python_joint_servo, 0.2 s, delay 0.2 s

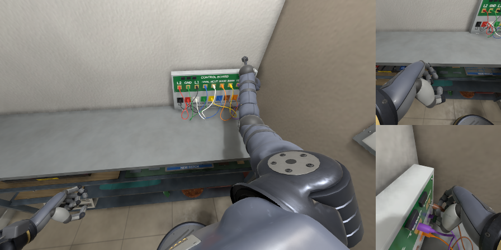R joints 47 41 24 52 -24 -75 87, 521 -799 168, 44 -26 -86, -52 -86 -1, 0, tips 18 35 106, 18 57 108, 6 45 63, -10 43 56, -22 42 50. L joints 75 78 -107 128 51 -20 70, 413 182 89, -10 -56 -82, -98 18 0, 13, tips 17 -27 107, 17 -67 107, 7 -44 74, -10 -40 66, -22 -39 60. Torso joints 751. Base. Head -34 46. Camera 118 -46 604, 57 -39 -72, -56 -83 0
right.servo_j([0.823, 0.711, 0.415, 0.909, -0.419, -1.317, 1.511])
right.gripper.move(0.000)
right.move_thumb(0.018, 0.035, 0.106)
right.move_index(0.018, 0.057, 0.108)
right.move_middle(0.006, 0.045, 0.063)
right.move_ring(-0.010, 0.043, 0.056)
right.move_little(-0.022, 0.042, 0.050)
left.servo_j([1.312, 1.366, -1.862, 2.234, 0.886, -0.344, 1.215])
left.gripper.move(0.013)
left.move_thumb(0.017, -0.027, 0.107)
left.move_index(0.017, -0.067, 0.107)
left.move_middle(0.007, -0.044, 0.074)
left.move_ring(-0.010, -0.040, 0.066)
left.move_little(-0.022, -0.039, 0.060)
torso.move(0.751)
base.move(0.000, 0.000, 0.000)
head.move(-0.599, 0.801)

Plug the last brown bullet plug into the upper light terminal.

right.servo_j([0.809, 0.710, 0.424, 0.927, -0.415, -1.327, 1.505])
right.move_thumb(0.020, 0.049, 0.099)
right.move_index(0.022, 0.042, 0.099)
right.move_middle(0.006, 0.046, 0.061)
right.move_ring(-0.010, 0.044, 0.054)
right.move_little(-0.022, 0.043, 0.050)
left.move_index(0.018, -0.067, 0.107)
left.move_little(-0.021, -0.039, 0.059)
base.move(0.000, 0.000, -0.001)
